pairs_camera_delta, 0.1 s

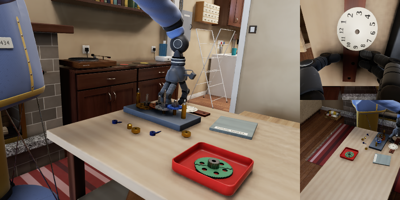R 109 25 991, -4 97 26, -69 16 -71, 50, tips 0 -37 160, 15 35 161, -15 36 161. Camera 278, 4 -97 -26

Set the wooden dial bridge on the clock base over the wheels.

position x=+0 y=+2 z=+0 rotation rx=+0.1 ry=+0.0 rz=-0.1 grip=-8 thumb thumb_x=+0 thumb_y=+4 thumb_z=-1 index index_x=+0 index_y=-5 index_z=-1 middle middle_x=+0 middle_y=-5 middle_z=-1
